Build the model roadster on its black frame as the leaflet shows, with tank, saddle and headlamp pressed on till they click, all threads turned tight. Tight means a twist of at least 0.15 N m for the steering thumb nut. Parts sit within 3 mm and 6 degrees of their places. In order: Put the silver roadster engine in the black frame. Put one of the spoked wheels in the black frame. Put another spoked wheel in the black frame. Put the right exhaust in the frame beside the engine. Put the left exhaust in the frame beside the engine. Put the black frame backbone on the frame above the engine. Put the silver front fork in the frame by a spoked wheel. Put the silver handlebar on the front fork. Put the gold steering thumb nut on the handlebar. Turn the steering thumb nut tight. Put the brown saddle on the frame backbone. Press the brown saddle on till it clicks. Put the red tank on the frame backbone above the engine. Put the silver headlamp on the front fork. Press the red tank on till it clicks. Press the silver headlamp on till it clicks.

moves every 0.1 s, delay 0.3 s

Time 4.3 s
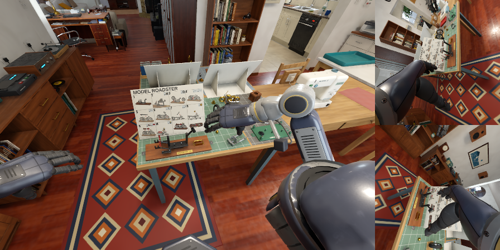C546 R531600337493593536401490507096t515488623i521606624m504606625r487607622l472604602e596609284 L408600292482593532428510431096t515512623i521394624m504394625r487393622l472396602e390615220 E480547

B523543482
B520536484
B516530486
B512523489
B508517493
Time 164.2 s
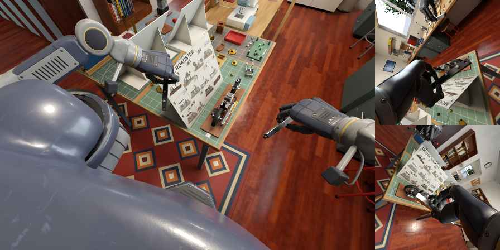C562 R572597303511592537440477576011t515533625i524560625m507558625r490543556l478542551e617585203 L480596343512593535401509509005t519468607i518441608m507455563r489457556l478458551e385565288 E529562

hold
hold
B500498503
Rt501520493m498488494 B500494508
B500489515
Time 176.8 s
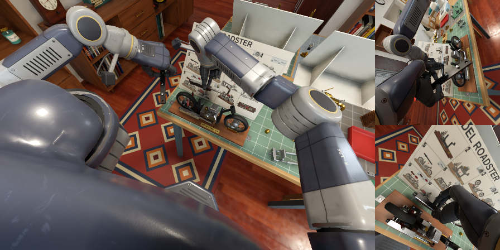C561 R518617361499597475542523587011t514533625i523560625m506558625r490543556l478542551e563569295 L477588347509593535401511498005t518468607i519441608m507455563r489457556l478458551e388560291 E529562

R497517495 L489482503500492500500e499510490
R499509497 L495492502500496500500
L500498502
hold
hold
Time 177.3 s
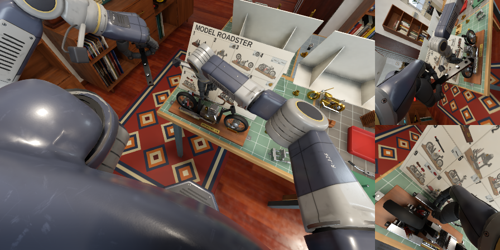C561 R517632359499597475542523588011t514533625i523560625m506558625r490543556l478542551e563577294 L465571348503593537404513475005t518468607i519441608m507455563r489457556l478458551e388565288 E529562

hold
hold
R500501503
R500502505 L503502503
L503502504
hold
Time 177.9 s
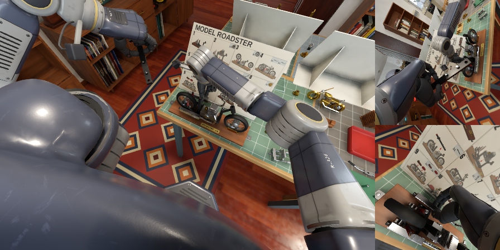C561 R517632359499597475542523588011t514533625i523560625m506558625r490543556l478542551e563577293 L465571349503593537404513475005t518468607i519441608m507455563r489457556l478458551e388565288 E529562

R501501502
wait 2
R500503499
R499505495501501501500
R498507493501501502500
R498508495
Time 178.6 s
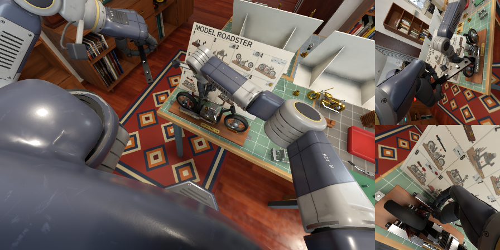C561 R517632359499597475542523588011t514533625i523560625m506558625r490543556l478542551e562577294 L465571349503593537404513475005t518468607i519441608m507455563r489457556l478458551e388565289 E529562

R500508498
R500506501
R501505502 Lt501494496i501507496
R501505502
R501505501
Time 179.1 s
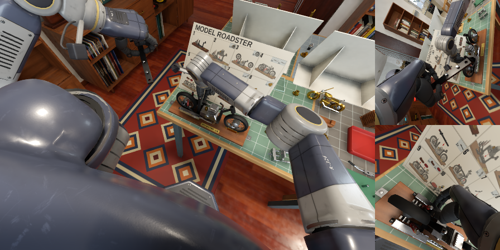C561 R516635356497597476543523587011t514533625i523560625m506558625r490543556l478542551e564580293 L465571349503593537404513475005t518468607i519441608m507455563r489457556l478458551e388565289 E529562

R500505501
R501505502
R501503502
hold
hold
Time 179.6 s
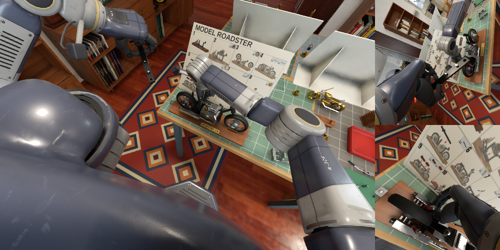C561 R515637356497597476543523587011t514533625i523560625m506558625r490543556l478542551e564581292 L465571349503593537404513475005t519468607i519441608m507455563r489457556l478458551e388565289 E529562

Rt500514496i500494498m500492496
Rt500504499i500498499m500498499
R502502502t500499500i500501500m500501500
Rt500498500i499503500m500502500
Rt500497500i500504500m500503500
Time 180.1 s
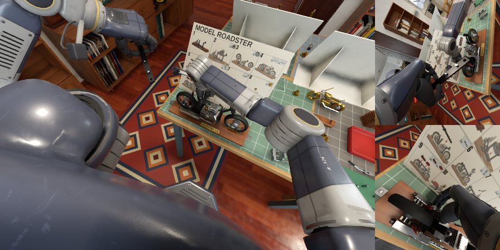C561 R516637356497597476543523587011t514533625i523559625m506558625r490543556l478542551e564581292 L465571349503593537404513475005t519468607i519441608m507455563r489457556l478458551e388565289 E529562

R501501502m500503500
Ri500501500
hold
Lt499494497i501508496
Rt500500499
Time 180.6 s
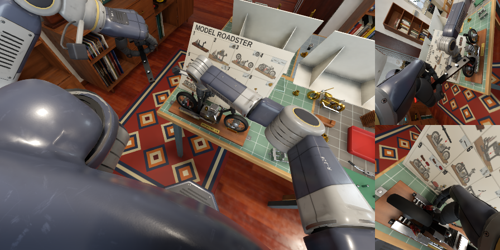C561 R516637357497597476543523587020t514528625i523564625m506562625r490543556l478542551e564581292 L465571349503593537404513475005t519468607i519441608m507455563r489457556l478458551e388565289 E529562

hold
R501501502
hold
R501501502
R501499502
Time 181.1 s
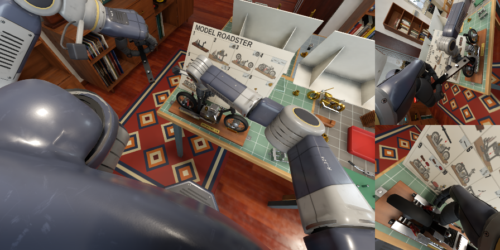C561 R516637357497597476543523587020t514528625i523563625m506563625r490543556l478542551e564581292 L465571349503593537404513475005t519468607i518441608m507455563r489457556l478458551e388565289 E529562

R502491504e502491503
R503483507m500501500r500499502l500499502e503486504
R505477509i501500500r500497504l500499503
R508474509500499500500t500501500i501501500r500497505l501498506 L504502501499499500500
R514472505502495501500r500499506l500500504 L514509501497495499500e500513498
R521473498504490501500r500500504l500500502 L525517500495491497500e506523510
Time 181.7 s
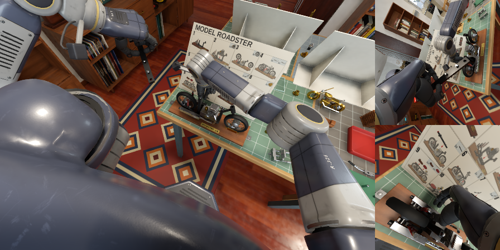C561 R517631358497597476543523587020t514528624i523563625m506563625r490542557l478541552e564576294 L465571349503593537404513475005t518468607i518441608m507455563r489457556l478458551e388565289 E529562

R533479488507484501500r500501503l500500502 L536525500493487496500e511530521
R541485480509479501500r500500502 L543530500491483495500e513522525
R544487475510477500500r500500502 L546532499490481495500
R543487473510476499500l501500501 L545532499491481495500
R542487473509475498500l501500501e553504454 L545533499491481496500
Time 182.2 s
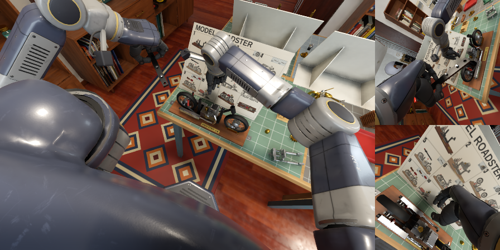C561 R529617356500599485525515596020t515529624i524564625m506564625r490541564l478540557e586575287 L477580349503596529410515459005t518468607i518441608m507455563r489457556l478458551e394573302 E529562

R541488474509475497500e547501450 L545533499490481497500
R542488475508476496500l500499501e541502446 L545533500491481498500
R543488475508476496500e535503442 L543534501492481498500
R544488475508476495500e529501441 L534536501493485499500
R544488474508476493500 L523536500495490499500
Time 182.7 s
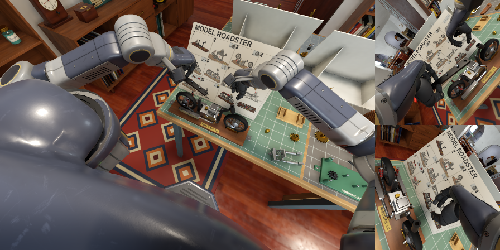C561 R552609342507600506479496598020t515529624i524564625m506564625r490540566l479540559e613578261 L501598347502599512432510428005t518468607i518441608m507455563r489457556l478458551e410572327 E529562

R542488474507476492500 L512531500498495500500
R542488475507477491500 L504523500500498500500
R541488477507478490500 L500513501
R538489479506479490500
R530493484504484492500e502498470
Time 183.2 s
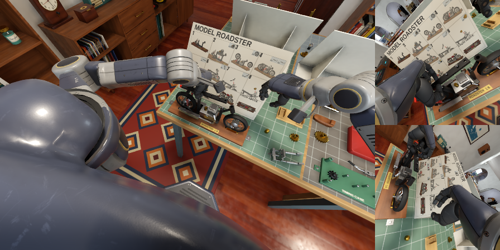C561 R575601328512596526438487577020t515529624i524564625m506564625r490540566l478539559e623580232 L514615347502600503448503415005t518468607i518441608m507455563r489457556l478458551e423580334 E529562

R521496490502489495500
R511498496
R504501501500499499500
hold
hold
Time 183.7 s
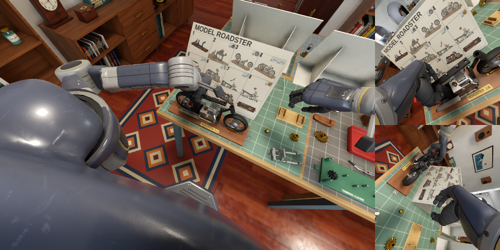C561 R591596319516591539417491554020t514529624i524564625m506564625r490540566l478539559e623581221 L514617347502600503448504415005t518468607i518441608m507455563r489457556l478458551e422580333 E529562

Lt499494497i502508495
hold
hold
L500502502
hold
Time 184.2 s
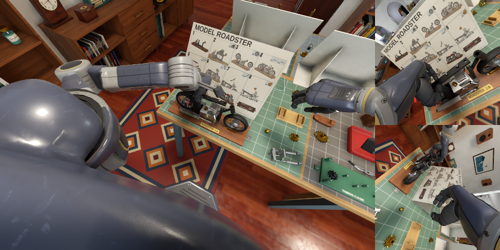C561 R591596319516591539416492554020t515529624i524564625m506564625r490540566l478539559e623581221 L514617347502600503448504415004t518468607i519441608m507455563r489457556l478458551e422580333 E529562

hold
hold
L501502500500498502500
L501502500501497504500
L501502500502496505500
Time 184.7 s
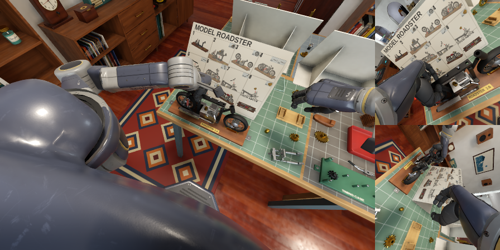C561 R591596319516591539416492554020t515529624i524564625m506564625r490540566l478539559e624581221 L513617347502600503448504415004t518468607i519441608m507455563r489457556l478458551e422581333 E529562

L501502500501496505500
L501503501501498503500
L501505501
L500505501
L500505501
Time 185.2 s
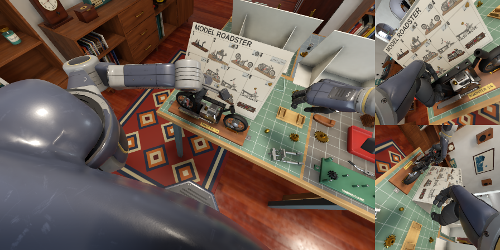C561 R591596319516591539416492554020t515529624i524564625m506564625r490540566l478539559e623581221 L513618346495600505453502412004t518468607i519441608m507455563r489457556l478458551e427579337 E529562

L501505502
L501505502
L501505501
L501505501
L501505501
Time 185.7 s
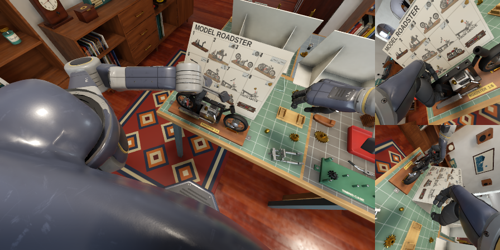C561 R591596319516591539416492554020t515529624i524564625m506564625r490540566l478539559e623581221 L513620346495600506453503412004t518468607i519441608m507455563r489457556l478458551e427580336 E529562

L501505501
L500504501
hold
hold
hold
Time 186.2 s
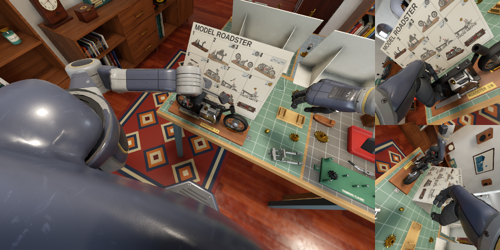C561 R591596319516591539416492554020t515529624i524564625m506564625r490540566l478539559e623581221 L513622346495600506453503412004t518468607i519441608m507455563r489457556l478458551e427581336 E529562

Rt500496501i500506502m500497498
Rt500484502i498520503m499486486
Rt500469501i497533501m499480468
Rt500465498i494533497m500486460
Rt501474497i494522496m501494466
Ri495509497m501500482
Ri497503499m501500492
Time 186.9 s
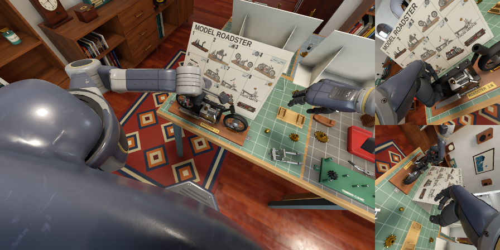C561 R591596319516591539416492554046t514507627i522591628m505545601r490540566l478539559e623581221 L513622346495600506453503412004t518467607i519441608m507455563r489457556l478458551e427581336 E529562

hold
Rt500503501i499496501m500500499 Lt500496498i500507496
Rt500512501i500488501 Lt500499499i500502499
Rt500516501i500484501 Lt500501500i500499500
Ri500487500 Lt500503500i500498500
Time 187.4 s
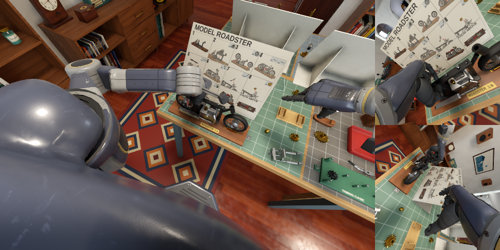C561 R591596319516591539416492554071t515489623i515605624m506544574r490540566l478539559e623581221 L513622346495600506453503412004t517467607i519441608m507455563r489457556l478458551e427581336 E529562

Rt500505500i500494500 L501502502t500504501i500497500
Ri500497500 Lt500505500i500496500
Rt500503500 L501501502t500502500i500495500m500501505r500500503l501502503
L501500501m500501506r500501503l500501503
R501502501499501500500 L501498501m500500506r500502507l500501504
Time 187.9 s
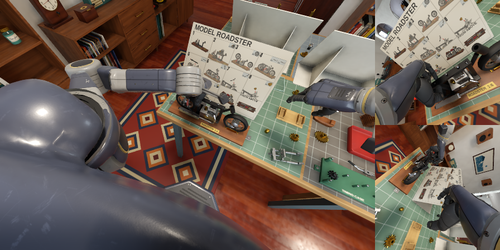C561 R591596319516591539416492554047t515504625i515587625m506544574r490540566l478539559e623581221 L513622346495600506453503412010t517472607i518437608m507455563r489457556l478458551e427581336 E529562

R500507497498506501500 L501490501i499500500m500500506r500501503l500501502e498491502
R499514493497513502500 L501481502m500500505r500500502l501502504e499486504
R498521489496520503500 L502474504501503499500m500501504r500500502l501501504e496484503
R498526486495526503500 L504469506504507497500
R497529484495528502500 L507470511508513493500r500500502
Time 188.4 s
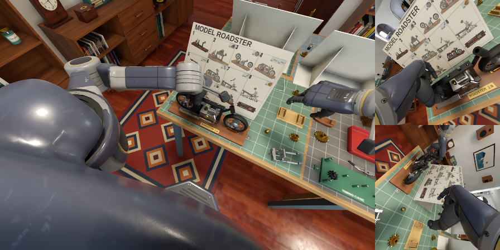C561 R591599317519592535422492563043t515507624i515587625m506544574r490540566l478539559e623581219 L513617346495600506453503412012t517472607i517434608m507456572r490459561l478460556e428578337 E529562

R497529484496529501500 L511474516512519490500r500500502
R496529484496529500500 L512479518515521490500
R497529485497529498500 L511482517516520491500r500500502e470502478
R498529485498530496500 L509487514514516493500r500501501e475501481
R498529485498529495500 L507492510510511495500
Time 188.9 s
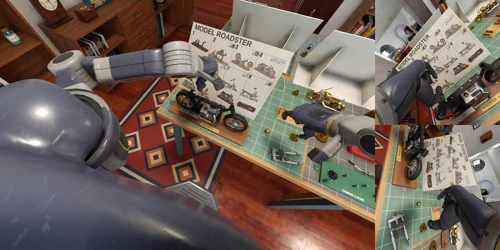C561 R589614307529595514464497593043t515507624i515587625m506544574r490540566l478539559e620588212 L518601353511597523433524430012t517472607i517434608m507457574r490459565l478461559e419576333 E529562

R498534486499527495500 L505497506505506497500
R498538488499522495500
R499533493499513496500
R500525499499505498500e495505494
R501515501e499500494
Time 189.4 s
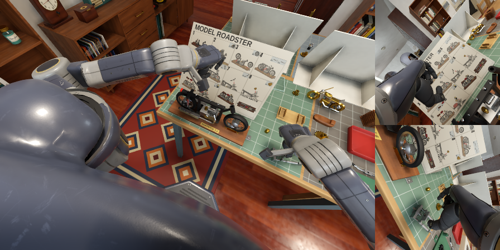C561 R588631297538592495514500599043t515507624i515587625m506544574r490540566l478539559e613601216 L522596358524591534424539448012t517472607i517434608m507457574r490460566l478461559e414576329 E529562

hold
hold
R501502501500500500500
hold
hold
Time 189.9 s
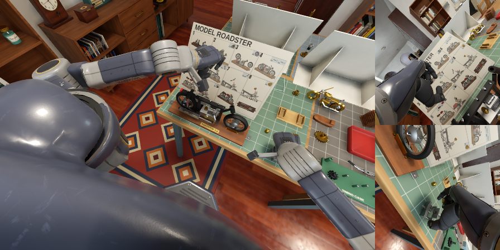C561 R588638297540591492519500598043t515507624i515587625m506544574r490540566l478539559e611603216 L522596358524591534424540448012t517472607i517434608m507457574r490460566l478461559e414576329 E529562

R500512502
R500522502
R500522502
R501518502
R501511502
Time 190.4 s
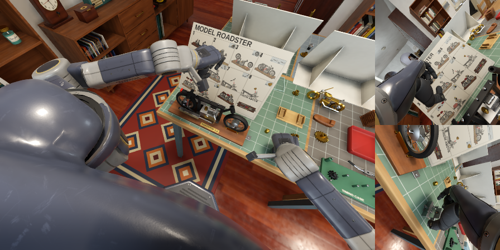C561 R588642297540591492519500598043t515507624i515587625m506544574r490540566l478539559e611604214 L522596357524591534424539448012t517472607i517434608m507457574r490460566l478461559e414576329 E529562

hold
hold
Rt500503500i500495500
Rt500504500i500494500
Rt500504500i500494500
Rt500504500i500495500
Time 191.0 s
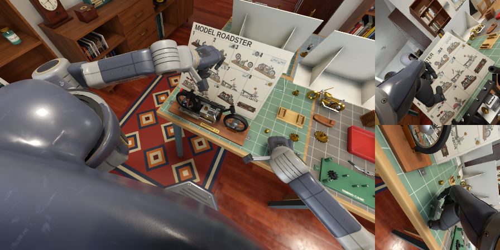C561 R588647297540591492519500598042t515507624i515586625m506544574r490540566l478539559e610605214 L522596358524591534424539448012t517472607i517434608m507457574r490460566l478461559e414576329 E529562

Rt500504500i500495500
Ri500495500
Rt500504500i500495500
Rt500507499i500492499m500500499
Rt501524496i502477495m500500497r500500498l501501498
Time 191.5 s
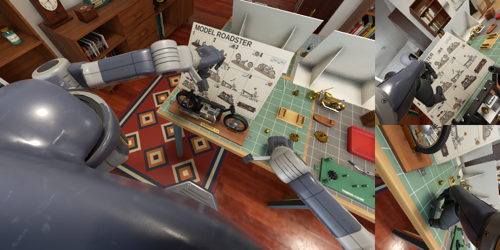C561 R588647297540592492519500598033t515513624i515577625m506544574r490540566l478539559e610605214 L522596358524591534424539448012t517472607i517434608m507457574r490460566l478461559e414576329 E529562

Rt503538490i505464488r500500497
R501500501t504542487i506461485m500500497l501501497
R501492501t504543486i505459484m500500497r500500497
R500483502m500500497r500500497l500500498
R498476504500501501500m500500497l500500498
R494471507501502503500m500500497r500500497l500500498
R485469513504502508500e498504516
R477470519506503512500i504458483m500500497r500501497l500501498e495507523
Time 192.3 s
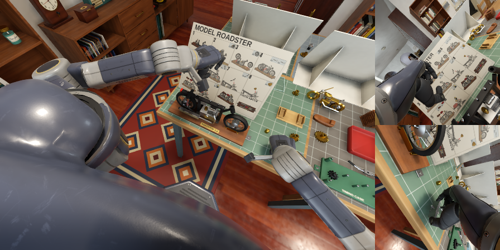C561 R587641297539592493519500598029t515516624i517576625m506544569r490540561l479540555e610605216 L522596358524591534424539448012t517472607i517434608m507457574r490460566l478461559e414576329 E529562

R472471522507504514500e491509529
R470471523507504516500m500500497r500501498l500501498e489509532
R470471524507505516500e489506535
R470472524507505516500e490501535
R470473523506504516500t505542486m500501499r500501499l500501499e490498535
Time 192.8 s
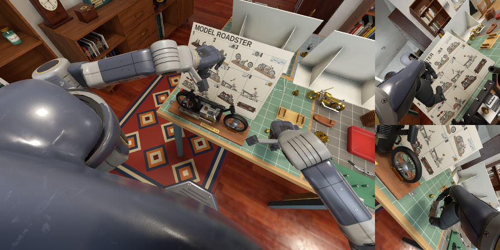C561 R577626304523597499524495597029t515516624i517576625m506544565r490541558l478541553e608607227 L522596358524591534424539448012t517472607i517434608m507457574r490460566l478461559e414576329 E529562

R471473523506504516500e490497535
R471472523506505516500e489495534
R470472524506505517500e488493533
R470473524506504517500e487492531
R470473523506504517500e486492530
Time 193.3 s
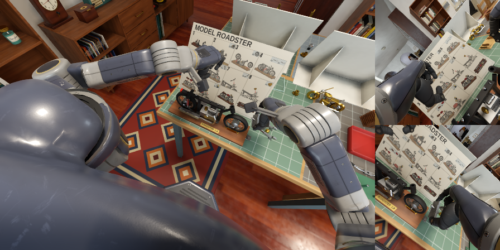C561 R557608318489599512536493593030t515516624i516575625m506545562r490542556l478542551e601607250 L521596357524591534424539448012t517472607i517434608m507457574r490460566l478461559e414576328 E529562

R470473523505504517500e484491529
R472476522505504517500e484493524
R481491517504503515500
R491507510503502511500
R501516503502502506500
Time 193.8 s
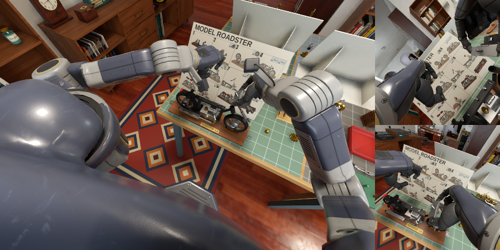C561 R538592331460589523545497589030t515516624i516575625m506545562r490542556l478542551e593603265 L521596357524591534424539448012t517472607i517434608m507457574r490460566l478461559e414576328 E529562

R506517499
R506511499500500501500
hold
hold
hold
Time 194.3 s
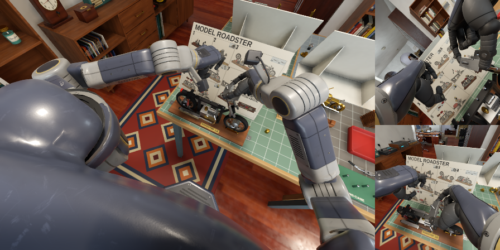C561 R535595334449581528549500587030t515516624i516575625m506545562r490542556l478542551e591610259 L521596357524591534424540448012t517472607i517434608m507457574r490460566l478461559e414576328 E529562

R504507499501500502500t506542486r499501499
R507513498501501504500
R509517497501501503500
R509518497
R507517498
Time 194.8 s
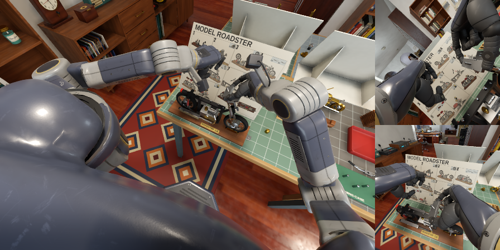C561 R536597334447580529549501587030t516515624i516575625m506545562r490543556l478542551e590613255 L522596357524591534424540448012t517472607i517434608m507457574r490460566l478461559e414576328 E529562

R506514499
R505509499
R503506500
R502505500
R503505500
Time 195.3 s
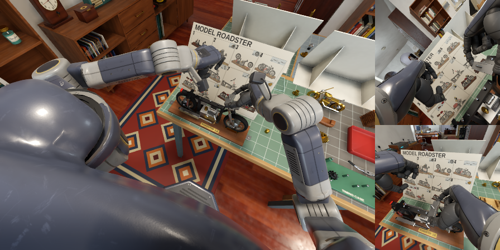C561 R539605332446579530549501587030t518515625i516575625m506545562r490543556l478542551e587619247 L522596357524591534424540448012t517472607i517434608m507457574r490460566l478461559e414576328 E529562

R503505500t502542486
R503506500
R504508500
R504510500e498504492
R505512500e498504491
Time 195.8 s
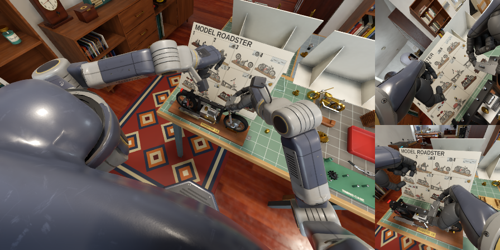C561 R540606332446579530549500587030t519516624i516575625m506545562r490543556l478542551e587620245 L522596357524591534424540448012t517472607i517434608m507457574r490460566l478461559e414576328 E529562

R505513499
R505514500t497542486
R503508501t501531486i503477489
R502506501t501524489i502486494
Rt501526488i503484493
